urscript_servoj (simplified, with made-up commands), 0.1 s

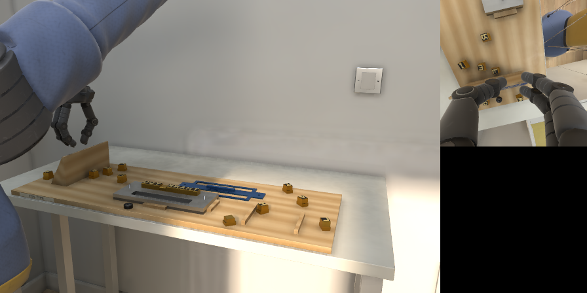R joints 120 2 -107 103 -68 29 21, 618 188 160, -7 -2 -100, -98 18 6, 26, tips 0 -25 176, 15 24 178, -15 23 178. Torso joints 627. Base. Camera -232 -723 447, 87 42 -26, 44 -90 1
servoj([2.0912, 0.0342, -1.8739, 1.7931, -1.1884, 0.5101, 0.3739])
rq_move(212)
set_thumb([0.000, -0.025, 0.176])
set_index([0.015, 0.024, 0.178])
set_middle([-0.015, 0.023, 0.178])
set_torso([0.627])
set_base([0.000, 0.000, 0.0000])

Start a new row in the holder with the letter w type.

servoj([2.0742, -0.0698, -1.8540, 1.7101, -1.1852, 0.5079, 0.3717])
set_thumb([0.000, -0.024, 0.177])
